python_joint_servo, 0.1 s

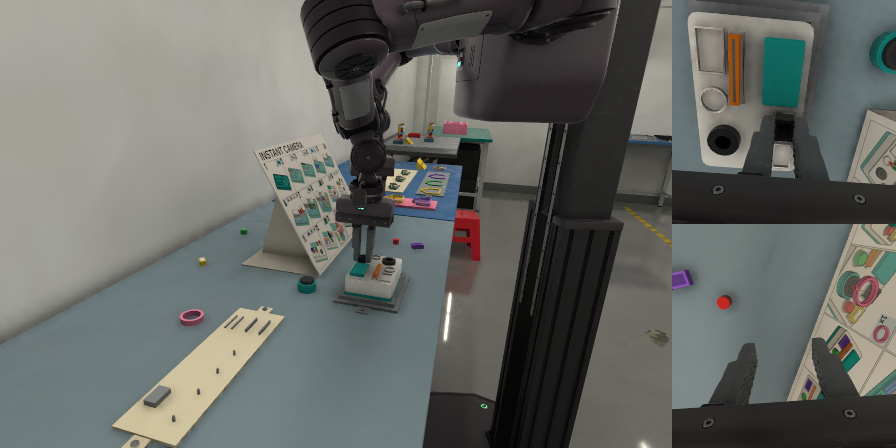R joints 91 65 -125 131 -63 -22 -125, 289 -242 110, 0 0 -100, 100 10 0, 46. L joints 78 16 -114 108 -67 -20 75, 313 29 65, 0 0 -100, 96 -26 0, 15. Torso joints 777. Base. Camera 350 836 391, 2 -95 -31, -100 -3 3
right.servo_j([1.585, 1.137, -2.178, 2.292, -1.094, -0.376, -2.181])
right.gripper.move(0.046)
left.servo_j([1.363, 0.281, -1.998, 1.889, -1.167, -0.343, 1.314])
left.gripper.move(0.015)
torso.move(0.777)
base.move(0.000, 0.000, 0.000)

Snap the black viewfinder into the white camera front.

right.servo_j([1.585, 1.137, -2.178, 2.291, -1.095, -0.374, -2.181])
left.servo_j([1.355, 0.281, -2.003, 1.878, -1.157, -0.346, 1.303])
left.gripper.move(0.000)
